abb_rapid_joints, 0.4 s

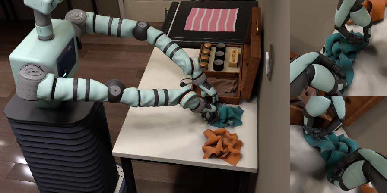R joints 81 0 -29 11 53 -45 8, 702 -2 12, 4 2 -100, 91 41 5, 3, tips 13 32 103, 18 47 105, 4 49 105. L joints 84 29 -89 48 90 -41 37, 691 101 19, 0 0 -100, -94 33 0, 4, tips 13 -32 104, 18 -48 105, 3 -49 105. Torso joints 242. Base. Camera 773 -1150 1087, -23 75 -62, 97 21 -10
T_ROB_R: MoveAbsJ [81.1,0.1,-28.8,11.1,52.7,-44.7,8.5], vmax, fine, tool0;
T_ROB_R: g_MoveTo 2.7;
T_ROB_R: Set_thumb [12.9,32.5,103.4];
T_ROB_R: Set_index [18.1,46.8,104.5];
T_ROB_R: Set_middle [3.9,48.7,104.6];
T_ROB_L: MoveAbsJ [83.9,29.0,-88.7,47.8,89.5,-40.9,37.2], vmax, fine, tool0;
T_ROB_L: g_MoveTo 3.8;
T_ROB_L: Set_thumb [12.5,-32.2,103.7];
T_ROB_L: Set_index [18.0,-48.5,104.8];
T_ROB_L: Set_middle [3.3,-48.7,104.7];
Set_torso [241.6];
Set_base [0.0,0.0,0.0];

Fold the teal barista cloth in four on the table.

T_ROB_R: MoveAbsJ [81.0,0.1,-28.9,11.0,52.7,-44.4,8.3], vmax, fine, tool0;
T_ROB_R: g_MoveTo 5.3;
T_ROB_R: Set_thumb [12.9,30.4,104.1];
T_ROB_R: Set_index [18.1,47.3,104.7];
T_ROB_R: Set_middle [3.9,48.9,104.7];
T_ROB_L: MoveAbsJ [84.4,29.0,-89.7,48.7,87.4,-41.0,41.7], vmax, fine, tool0;
T_ROB_L: g_MoveTo 19.7;
T_ROB_L: Set_thumb [12.7,-23.2,104.3];
T_ROB_L: Set_index [17.9,-55.4,105.1];
T_ROB_L: Set_middle [3.3,-55.7,105.0];
